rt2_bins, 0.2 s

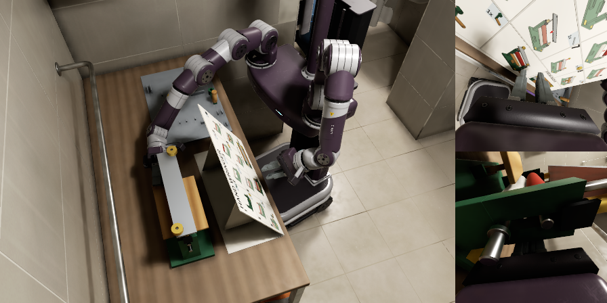R 679 114 106, 42 91 0, 0 0 100, 7. L 344 273 108, 53 -53 -66, 13 -72 68, 22. Base. Camera 804 828 1170, -29 -53 -80, -85 52 -3

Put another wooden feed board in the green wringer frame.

0 128 129 125 128 128 128 255 128 128 128 128 128 128 197 128 128 128
